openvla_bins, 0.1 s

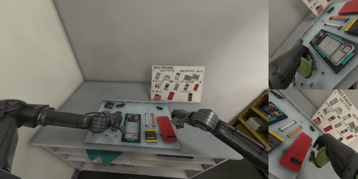R 242 203 536, 0 79 62, -7 -61 79, 5, tips 17 33 106, 18 61 108, 6 44 75, -10 40 66, -21 39 60. L -101 236 564, 0 79 61, -32 58 -75, 0, tips 18 -35 106, 19 -55 107, 7 -44 69, -10 -41 61, -21 -40 56. Base. Camera 559, 0 -79 -61

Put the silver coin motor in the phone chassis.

128 128 128 128 128 128 13 128 128 128 128 128 128 128 128 128 128 128 128 128 128 128 137 129 124 128 128 128 0 128 128 128 128 128 128 128 128 128 128 128 128 128 128 128 128 128 128
